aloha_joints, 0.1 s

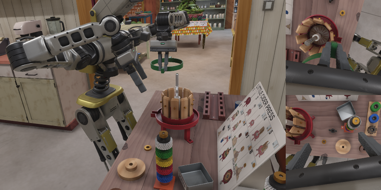R joints 143 72 -120 113 -73 79 10, 426 -296 1126, 37 20 -91, 48 -87 0, 110. L joints 109 18 -86 102 -73 81 10, 376 -41 1091, 6 -25 -97, -97 -25 0, 13. Torso joints 409. Base. Camera 802 -896 1394, -49 77 -41, 86 51 -6
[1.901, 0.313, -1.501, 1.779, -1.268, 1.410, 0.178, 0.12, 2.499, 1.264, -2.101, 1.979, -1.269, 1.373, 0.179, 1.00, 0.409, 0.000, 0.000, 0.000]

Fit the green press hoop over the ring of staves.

[1.883, 0.166, -1.514, 1.539, -1.286, 1.422, 0.085, 0.03, 2.499, 1.264, -2.101, 1.978, -1.268, 1.372, 0.178, 1.00, 0.409, 0.000, 0.000, 0.000]
